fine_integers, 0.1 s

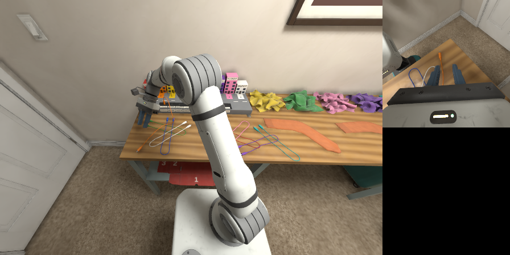R 430 405 100, -59 33 -74, 54 84 -5, 31. Base. Camera 1 151 578, 65 1 -76, 2 -100 0
42983,40472,10033,-7009,-23057,-1989,3051,0,0,0

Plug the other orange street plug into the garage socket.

38342,40916,7215,-5476,-21302,-2788,3051,-7,-5,6
